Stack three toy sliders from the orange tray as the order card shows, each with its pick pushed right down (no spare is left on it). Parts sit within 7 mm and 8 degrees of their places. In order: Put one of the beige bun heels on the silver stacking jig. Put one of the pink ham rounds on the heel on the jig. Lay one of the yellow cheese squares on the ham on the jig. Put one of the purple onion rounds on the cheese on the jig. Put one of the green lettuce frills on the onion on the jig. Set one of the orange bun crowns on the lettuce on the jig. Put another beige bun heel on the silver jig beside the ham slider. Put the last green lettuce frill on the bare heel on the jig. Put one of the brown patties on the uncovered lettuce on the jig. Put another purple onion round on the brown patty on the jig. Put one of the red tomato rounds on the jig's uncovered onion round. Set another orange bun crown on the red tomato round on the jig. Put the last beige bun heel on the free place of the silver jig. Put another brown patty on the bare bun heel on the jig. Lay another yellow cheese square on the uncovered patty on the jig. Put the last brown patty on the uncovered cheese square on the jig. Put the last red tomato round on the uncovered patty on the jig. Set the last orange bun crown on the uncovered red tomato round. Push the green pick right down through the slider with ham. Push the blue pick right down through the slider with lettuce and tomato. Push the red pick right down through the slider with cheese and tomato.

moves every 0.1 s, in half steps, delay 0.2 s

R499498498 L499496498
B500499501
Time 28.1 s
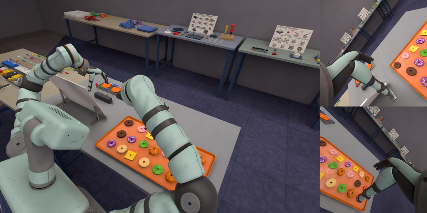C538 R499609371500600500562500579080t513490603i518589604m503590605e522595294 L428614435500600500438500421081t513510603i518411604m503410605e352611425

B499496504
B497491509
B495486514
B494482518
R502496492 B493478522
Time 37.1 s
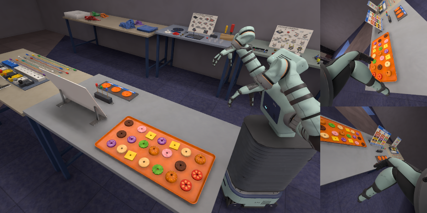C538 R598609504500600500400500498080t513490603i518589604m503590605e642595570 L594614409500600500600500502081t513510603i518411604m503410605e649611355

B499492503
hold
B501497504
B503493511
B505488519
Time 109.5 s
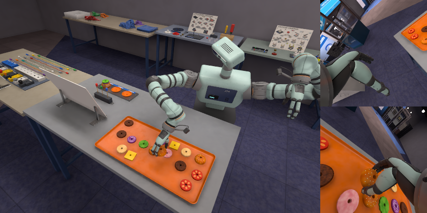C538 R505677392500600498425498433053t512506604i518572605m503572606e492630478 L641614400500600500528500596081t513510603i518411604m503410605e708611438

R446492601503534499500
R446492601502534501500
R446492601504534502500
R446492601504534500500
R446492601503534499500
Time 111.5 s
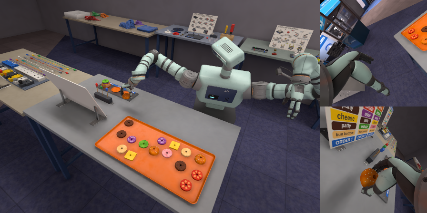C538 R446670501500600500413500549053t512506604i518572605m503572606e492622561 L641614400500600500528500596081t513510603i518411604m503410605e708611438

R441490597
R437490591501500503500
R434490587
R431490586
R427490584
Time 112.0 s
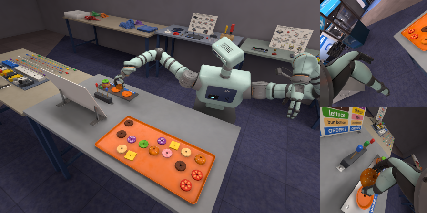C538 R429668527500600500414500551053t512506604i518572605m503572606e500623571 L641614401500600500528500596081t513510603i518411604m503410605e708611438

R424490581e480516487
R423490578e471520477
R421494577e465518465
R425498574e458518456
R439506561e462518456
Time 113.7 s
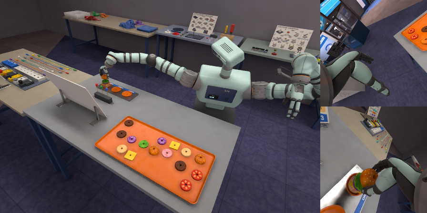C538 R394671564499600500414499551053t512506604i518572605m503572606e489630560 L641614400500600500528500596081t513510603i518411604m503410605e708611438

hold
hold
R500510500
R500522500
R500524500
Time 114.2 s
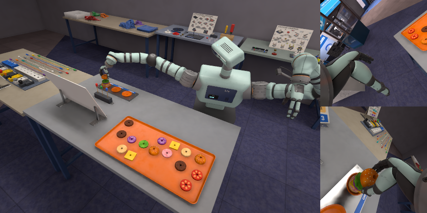C538 R394671564499600500414499551053t512506604i518572605m503572606e489630560 L641614400500600500528500596081t513510603i518411604m503410605e708611438

R502522501t500503500i499498500
R502512501t500501500i500499500m500499500
R504504502t500499500i500501500m500501500
Rt500499500i500502500m500502500
Rt500498500i500502500m500503500
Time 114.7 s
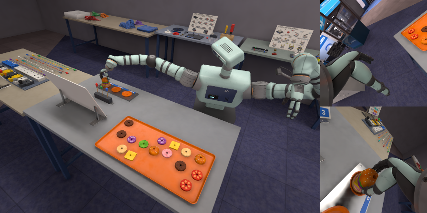C538 R393677564499600500414499551054t512505604i518572605m503572606e488632560 L641614400500600500528500596081t513510603i518411604m503410605e708611438

Rt500497500i500503500m500503500
Rt500495500i500505500m500505500
R502496501t500497500
R502494501
R504480502
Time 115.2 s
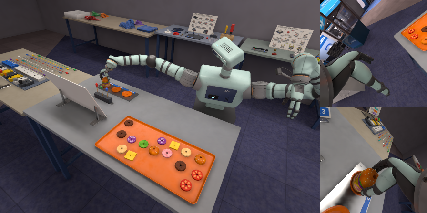C538 R394678564499600500414499551063t512501604i518577605m503577606e488632560 L641614400500600500528500596081t513510603i518411604m503410605e708611438

R504462500
R523452482e513484516
R546448459e528480536
R565460441
R576480430
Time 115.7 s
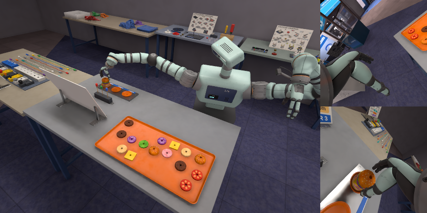C538 R398669559499600500414499551065t512500604i518579605m503578606e492628564 L640614400500600500528500596081t513510603i518411604m503410605e708611438

R579496427
R577502426e523488518
R578504425e515492511
R576504424e507490503
R571504420e497488492
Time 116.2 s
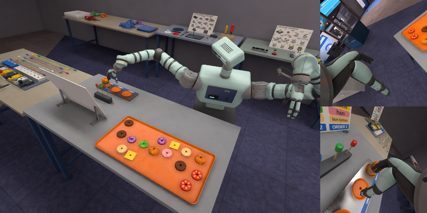C538 R419667539498600501414498551065t512500604i518579605m503578606e500623572 L641614400500600500528500596081t513510603i518411604m503410605e708611438

R567506415e486488481
R560506410e476490470
R553506407e468492458
R545506404e460494446
R538504401e456498435
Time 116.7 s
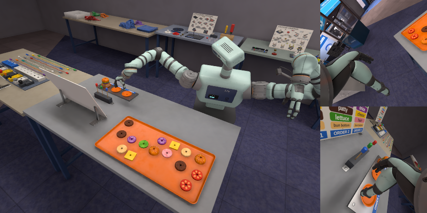C538 R434669518498600501414498552065t512500604i518579605m503578606e498621569 L641614400500600500528500596081t513510603i518411604m503410605e708611438

R532504399e454502428
R529506397500496500500t500501500i500499500m501499500e457508423
R526504398500486500500
R525504400498476499500
R524502399498474499500
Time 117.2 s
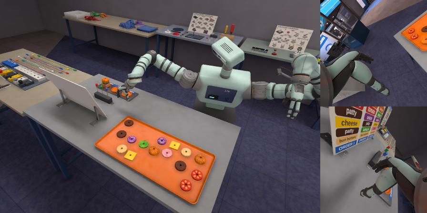C538 R443671489499600501413499549064t512501604i518578605m503578606e487621551 L641614400500600500528500596081t513510603i518411604m503410605e708611438

R522502398500474500500
R520504398500472500500
R518504397498472499500
R515504398497472501500
R514504397497472501500e496514418
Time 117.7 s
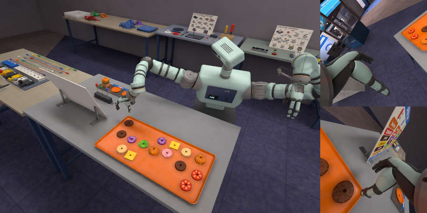C538 R449673460500600501403499526064t512501604i518578605m504578606e480625531 L641614400500600500528500596081t513510603i518411604m503410605e708611438

R511502398497472501500
R511502398497472501500
R511504398499472502500
R512504396499472502500
R512506396497474501500
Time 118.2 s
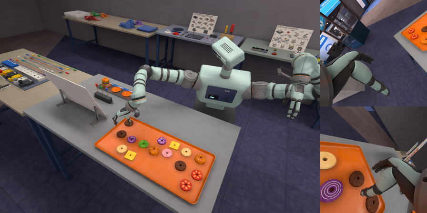C538 R452676428500600501400500498064t512501604i518578605m504578606e480630504 L641614400500600500528500596081t513510603i518411604m503410605e708611438

R510510400497474503500
R508516421497482503500
R505522448
R502518475
R500508496
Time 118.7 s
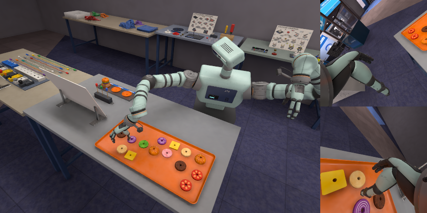C538 R455680405500600501402500480064t512501604i518578605m504577606e486635487 L641614400500600500528500596081t513510603i518411604m503410605e708611438

hold
hold
R501498503
hold
hold
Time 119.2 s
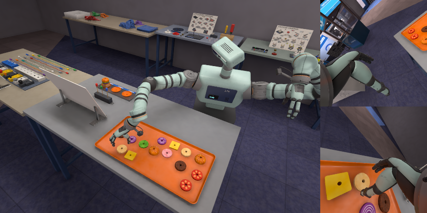C538 R455682403499600500402499480064t512501604i518578605m504577606e487637484 L641614401500600500528500596081t513510603i518411604m503410605e708611438

hold
hold
R500496504
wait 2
R502508501
R502522501
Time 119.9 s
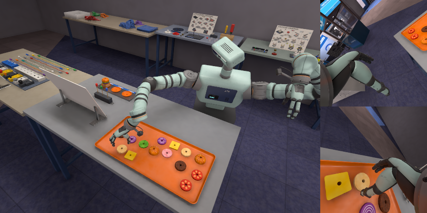C538 R455682404499600500402499480064t512501604i518578605m504577606e487637484 L641614400500600500528500596081t513510603i518411604m503410605e708611438

R502530501
R502532501t501503500i500497500m500498500
R501526503t501505500i500495500m500495500
R501516503t500505500i500495500
R501506503t500505500i500495500m500495500
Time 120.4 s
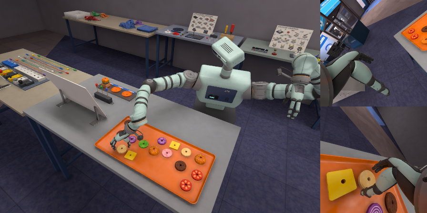C538 R455690403499600500402499480061t513503604i518576605m504576606e487640483 L641614400500600500528500596081t513510603i518411604m503410605e708611438

Rt500505500i500495500m500495500
Rt500502500i500499500m500499500
Rt500504500i500498500
R501492503t500505500i500497500m500499499
R501476503
R501456507
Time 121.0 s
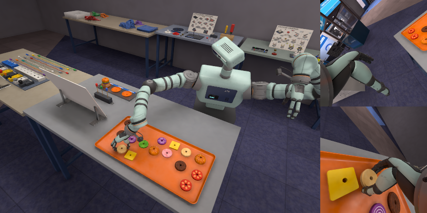C538 R454692403499600500402499480052t513507604i518571605m504572606e487642483 L641614400500600500528500596081t513510603i518411604m503410605e708611438

R500440535500504500500
R498436566500510500500
R494450591500518500500
R490470605501526498500
R490482609501530498500
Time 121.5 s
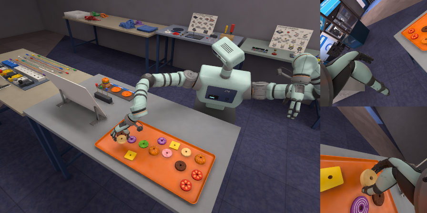C538 R454679413499600499401499485051t513507604i518571605m504571605e484635491 L641614400500600500528500596081t513510603i518411604m503410605e708611438

R491488612501532498500
R491492612503534499500
R491492612503532499500
R491490613503532499500
R489490613503532499500
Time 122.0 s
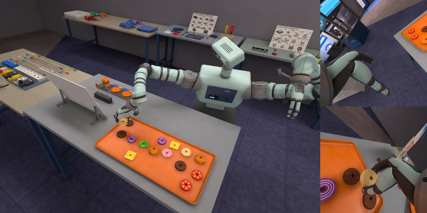C538 R451676443499600499401499514051t513507604i518571605m504571605e479628513 L641614400500600500528500596081t513510603i518411604m503410605e708611438

R487492612503532499500
R483492610501534498500
R479490611501534498500
R477490610503532499500
R475490609503532499500
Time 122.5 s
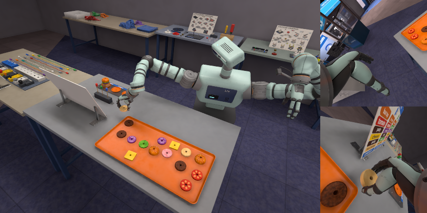C538 R446674476499600499411500546051t513507604i518571605m504571605e482623539 L641614400500600500528500596081t513510603i518411604m503410605e708611438

R471490609500532500500
R469490608502532501500e524494551
R468490606503532499500e522498544
R467492603500532500500e521496537
R464492604502532501500e522496531
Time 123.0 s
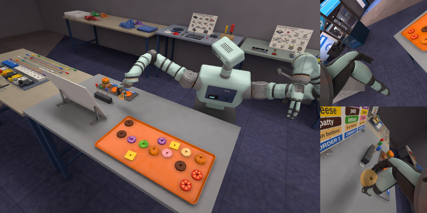C538 R439672503500600500427500568051t513507604i518571605m504571605e488620553 L641614401500600500528500596081t513510603i518411604m503410605e708611438

R460490603502530501500e517496522
R459490602502530501500e511498515
R455490600502532501500e503500508
R452492597502530501500e498504499
R457498586501520503500
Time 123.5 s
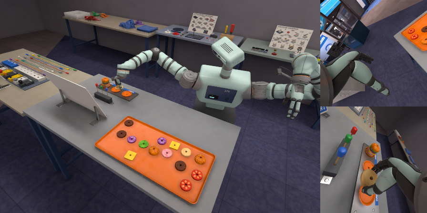C538 R427671531500600501450500587051t513507604i518571605m504571605e494619562 L641614400500600500528500596081t513510603i518411604m503410605e708611438

R463504571501512503500
R477510544
R489516521
R497512507
R501504503
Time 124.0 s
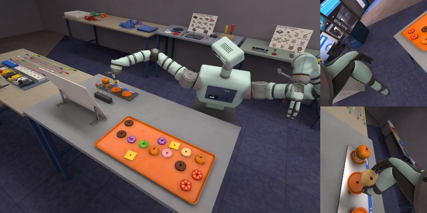C538 R417674550500600501463499593051t513507604i518571605m504571605e493621562 L641614400500600500528500596081t513510603i518411604m503410605e708611438

hold
hold
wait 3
R503496499
hold
R504496500
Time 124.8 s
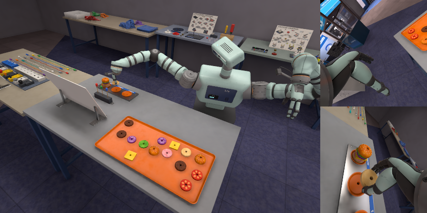C538 R417675550500600501463499593051t513507604i518571605m504571605e493621562 L641614400500600500528500596081t513510603i518411604m503410605e708611438

hold
hold
R499516502
R499538502
R502544501e492518499
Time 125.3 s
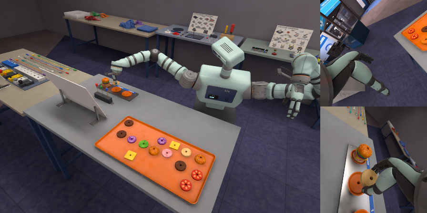C538 R417675550500600501463499593051t513507604i518571605m504571605e493621562 L641614400500600500528500596081t513510603i518411604m503410605e708611438

R502538501e494518499
R502530501
R504522502t501504500i499498500m500499500
R504512502t500501500i500499500
R502504501t500499500i500501500m500501500
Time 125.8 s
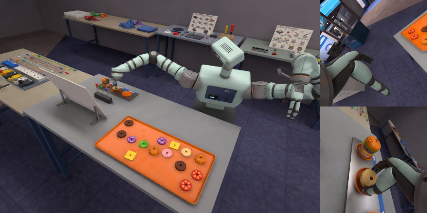C538 R417687550500600501463499593051t513507604i518571605m504571605e491625561 L641614400500600500528500596081t513510603i518411604m503410605e708611438

Rt500498500m500502500
Rt500498500i500502500m500503500
Rt500497500i500503500m500503500
Rt500495500i500505500m500504500
hold
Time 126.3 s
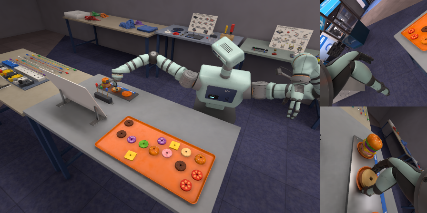C538 R417688550500600501463499593055t513505604i518573605m504574605e491626561 L641614400500600500528500596081t513510603i518411604m503410605e708611438

Rm500503500
R504484502t500499500
R504462502
R514446482500496500500
R529440452500492500500t500501500m500499500
R542454427500484500500e507488503
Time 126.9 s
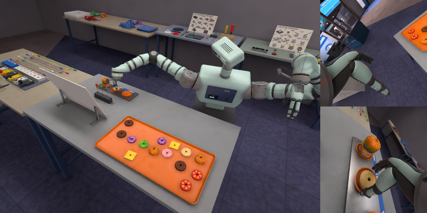C538 R417685550500600501463499593064t513501604i518577605m504578605e491624562 L641614400500600500528500596081t513510603i518411604m503410605e708611438

R551478411500476500500
R554492404498472499500
R554498404499470497500
R553498401499468497500e486502481
R553498401498468499500e481506474
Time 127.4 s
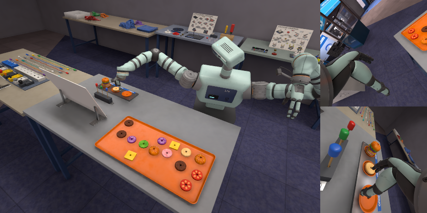C538 R428676530499600501447499585063t513501604i518577605m504577605e493620562 L641614400500600500528500596081t513510603i518411604m503410605e708611438

R551498400498470499500e477504466
R551498400501470498500e475504457
R550500398501468498500e473506451
R550500399498468499500
R549496401498470499500
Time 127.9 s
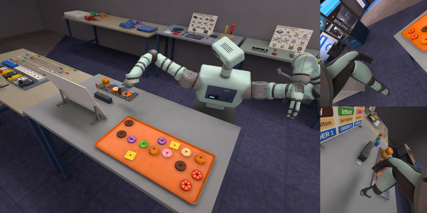C538 R442676502499600501425499566063t513501604i518577605m504577605e489621555 L641614401500600500528500596081t513510603i518411604m503410605e708611438

R551496402498470499500
R551498400498470499500
R550498399498470499500
R549498401498468499500
R548498403500468500500
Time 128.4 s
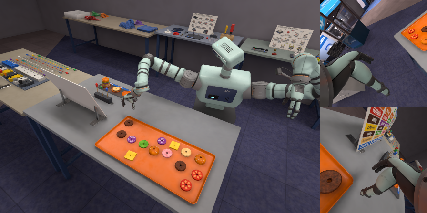C538 R455676474499600501409499541063t513501604i518577605m504577605e482623538 L641614400500600500528500596081t513510603i518411604m503410605e708611438

R549498401500470500500
R549498401498470499500e499510415
R549496401497470501500
R549496401497468501500
R548500403498470499500
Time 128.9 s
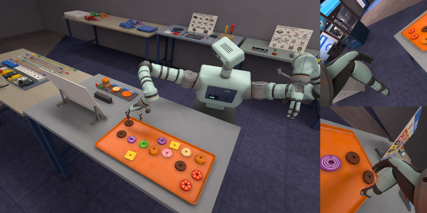C538 R468677446500600501401500513063t513501604i518577605m504577605e479627516 L641614400500600500528500596081t513510603i518411604m503410605e708611438

R548504403498472499500
R542510418497480501500
R530518439e523510436
R518518464e517504460
R506510487
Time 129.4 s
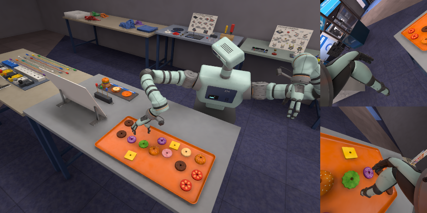C538 R482679417499600501401500487063t513501604i518577605m504577605e485630491 L641614400500600500528500596081t513510603i518411604m503410605e708611438

R499504502
hold
hold
hold
R501498503
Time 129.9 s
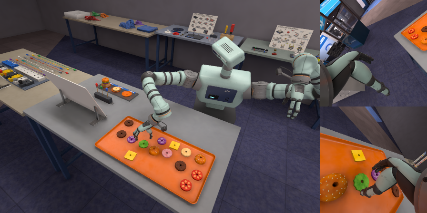C538 R483682414499600500401499487063t513501604i518577605m504577605e485630489 L641614401500600500528500596081t513510603i518411604m503410605e708611438

hold
R501508503
R499526502
R499536502
R502538501t500501500
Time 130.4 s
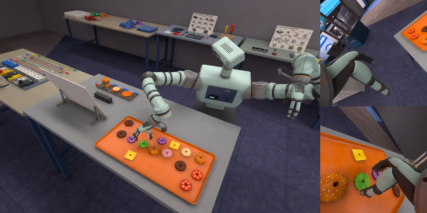C538 R483685414499600500401499487063t513501604i518577605m504577605e485632489 L641614400500600500528500596081t513510603i518411604m503410605e708611438

R502530501t500505500i500495500m500495500
R501520503t500505500
R501510503t500505500i500495500m500495500
Rt500505500i500495500m500495500
Rt500505500i500495500m500495500
